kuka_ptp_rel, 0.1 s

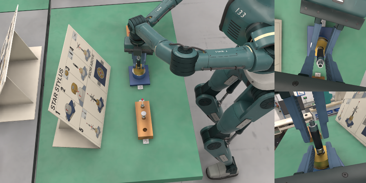R joints 42 35 -64 85 -40 36 -93, 492 3 70, 17 97 -15, 98 -17 0, 26. L joints 99 10 -108 79 -78 76 148, 492 7 108, 0 0 -100, -99 14 0, 24. Torso joints 420. Base. Camera 536 1061 1310, -2 -59 -80, -100 6 -2

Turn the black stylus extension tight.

L: GRIP(13.1)
